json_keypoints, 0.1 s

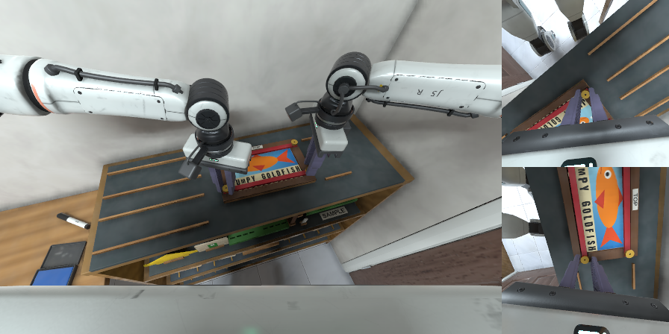R 454 -167 57, 0 -1 -100, 100 -3 0, 27. L 390 66 47, 0 0 -100, 23 97 0, 20. Base. Head 0 54. Camera 143 0 486, 58 0 -81, 0 -100 0
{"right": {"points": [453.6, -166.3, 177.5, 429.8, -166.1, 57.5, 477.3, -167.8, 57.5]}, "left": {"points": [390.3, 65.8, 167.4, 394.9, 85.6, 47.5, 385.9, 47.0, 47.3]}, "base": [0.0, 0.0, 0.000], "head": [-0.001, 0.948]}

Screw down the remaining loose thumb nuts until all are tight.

{"right": {"points": [467.5, -162.9, 188.9, 443.9, -165.4, 68.9, 491.2, -161.8, 68.9]}, "left": {"points": [390.1, 65.0, 167.4, 392.4, 74.8, 47.4, 387.8, 55.3, 47.4]}, "base": [-0.2, 0.0, 0.000], "head": [-0.003, 0.946]}
